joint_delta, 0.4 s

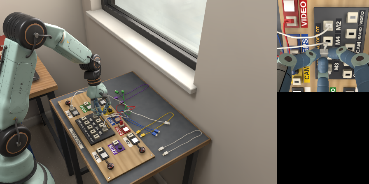R joints 1 12 118 -18 47 -116, 369 -60 101, -9 -22 -97, -63 76 -12, 8, tips 0 -12 147, 13 9 146, -7 4 144. Torso joints 227. Base. Camera -279 -744 934, 64 46 -61, 58 -81 0

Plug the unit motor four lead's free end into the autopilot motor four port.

R504499507498492497492t500509496i491490494m503498498
